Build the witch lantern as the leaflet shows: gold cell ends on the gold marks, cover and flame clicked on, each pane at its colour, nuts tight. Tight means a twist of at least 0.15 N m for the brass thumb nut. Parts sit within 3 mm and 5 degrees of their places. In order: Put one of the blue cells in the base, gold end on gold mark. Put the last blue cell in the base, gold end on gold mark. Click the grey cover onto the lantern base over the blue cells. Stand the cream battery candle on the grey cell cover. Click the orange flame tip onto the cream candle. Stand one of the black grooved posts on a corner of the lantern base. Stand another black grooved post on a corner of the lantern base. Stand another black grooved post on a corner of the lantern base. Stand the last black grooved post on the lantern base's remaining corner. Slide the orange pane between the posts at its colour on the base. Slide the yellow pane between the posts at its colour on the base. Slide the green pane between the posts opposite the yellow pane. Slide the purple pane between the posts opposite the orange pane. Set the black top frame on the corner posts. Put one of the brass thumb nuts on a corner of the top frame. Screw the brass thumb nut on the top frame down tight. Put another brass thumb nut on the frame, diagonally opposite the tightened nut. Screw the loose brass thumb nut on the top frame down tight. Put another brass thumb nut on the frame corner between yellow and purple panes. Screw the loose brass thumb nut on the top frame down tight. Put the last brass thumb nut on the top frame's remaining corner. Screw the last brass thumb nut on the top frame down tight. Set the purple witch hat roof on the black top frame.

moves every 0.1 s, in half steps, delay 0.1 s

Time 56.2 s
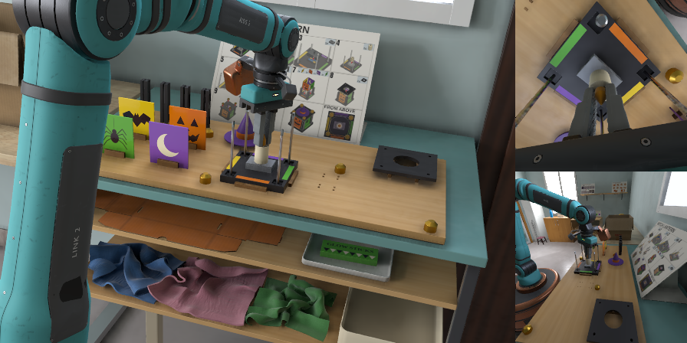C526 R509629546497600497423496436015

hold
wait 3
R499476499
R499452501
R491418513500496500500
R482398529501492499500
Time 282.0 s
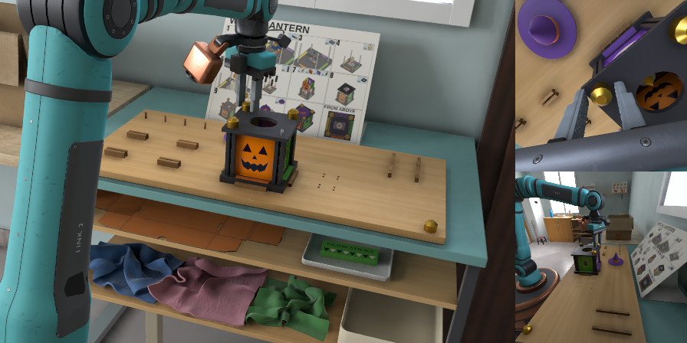C526 R500615562500600500573500432034

hold
hold
R500498497500500500466
hold
hold
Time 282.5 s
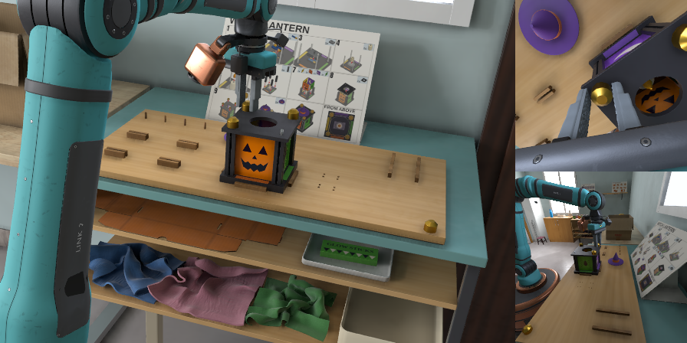C526 R500615562501600500576499435025

hold
hold
R499498499500528500500
R499498499500572500500
R499498499500614500500
R499498499500636500500
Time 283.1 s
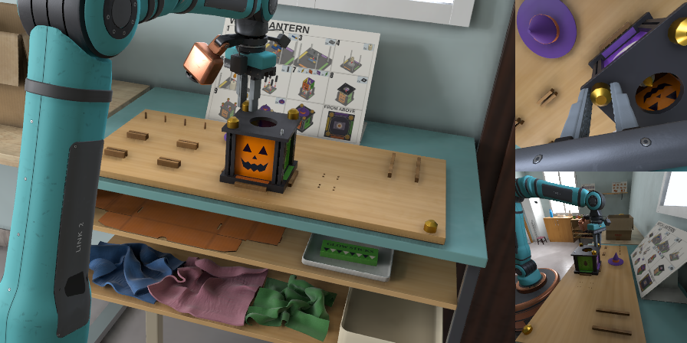C526 R500615562501600500567499426024

R499498499501644499500
R499498499501646499500
R499498499501646499500
R499498499503646500500
R499498499503648500500
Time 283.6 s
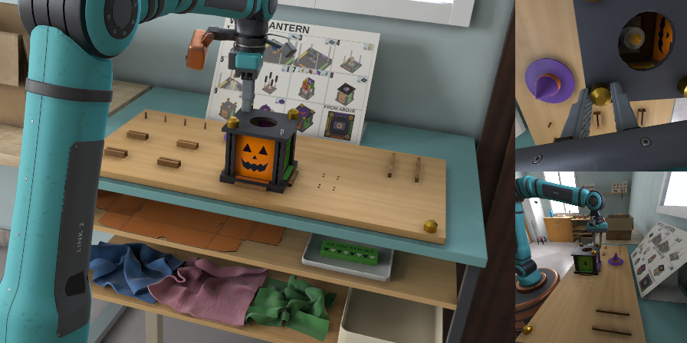C526 R500615562501600499476499403024

R499498499501648499500
R499498499501648499500
R499498499503646497500
R499498499503646497500
R499498499503646497500
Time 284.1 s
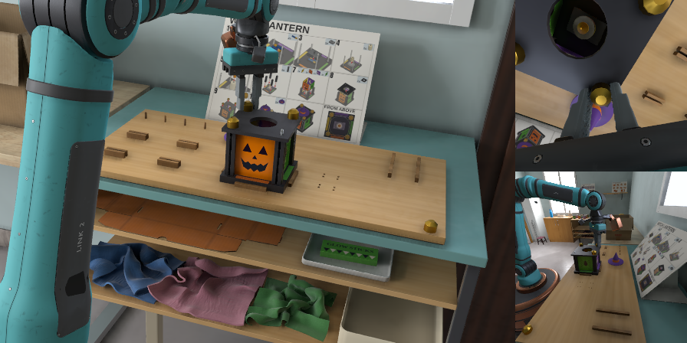C526 R500616562500600499404499471024

R499498499501646499500
R499498499500646497500
R499498499500646497500
R499498499500646497500
R499498499500648497500
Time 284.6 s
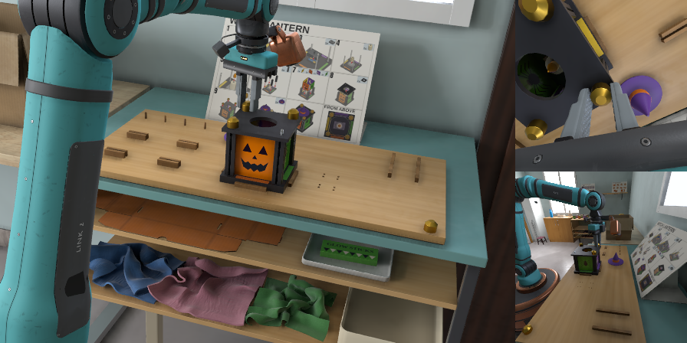C526 R500616562500600500425500567024

R499498499500648500500
R499498499500648500500
R499498499500646500500
R499498499500646500500
R499498499500646500500
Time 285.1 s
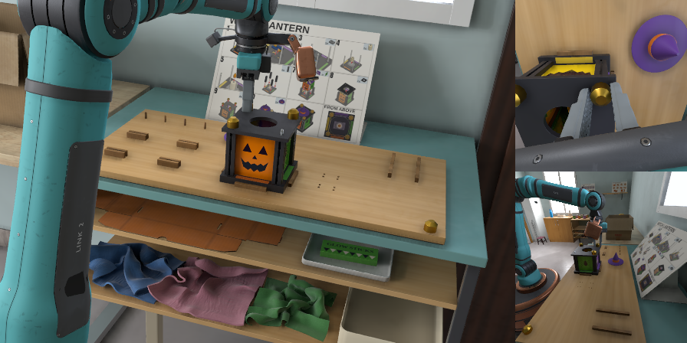C526 R500616562500600500519500598024

R499498499500646500500
R499498499501646499500
R499498499501646499500
R499498499501646499500
R499498499501618499500
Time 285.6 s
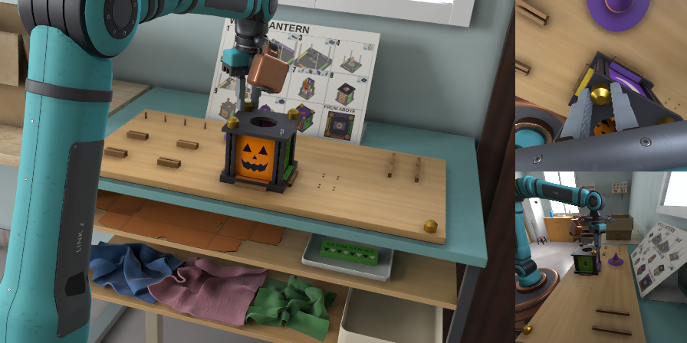C526 R500616562501600500594500535024

R499496499500574500500
R499496499500534500500
hold
hold
hold
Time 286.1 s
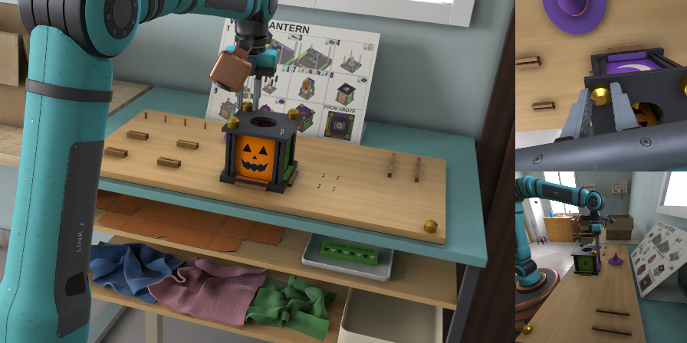C526 R500616562501600499599499483024

R499496499500500500510
hold
hold
hold
R499498499500490500500
